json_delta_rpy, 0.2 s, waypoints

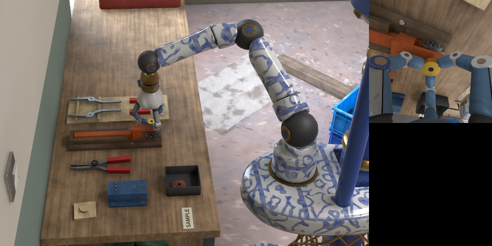R 508 -221 71, -1 1 -100, -98 18 1, 25, tips 0 -20 131, 18 11 131, -18 10 131. Base. Camera 545 1408 1375, -7 -78 -62, -100 8 1

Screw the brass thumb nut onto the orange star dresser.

{"arm": {"position": {"x": 0.0, "y": -0.1, "z": -2.3}, "rotation": {"roll": 0.0, "pitch": -0.1, "yaw": 0.0}, "grip": 0.07, "thumb": {"thumb_x": 0.0, "thumb_y": 6.9, "thumb_z": -3.8}, "index": {"index_x": -12.1, "index_y": -7.0, "index_z": -8.2}, "middle": {"middle_x": 12.3, "middle_y": -5.9, "middle_z": -7.9}}, "base": {"forward": -0.2, "left": 0.1, "turn_left": 0.0}}
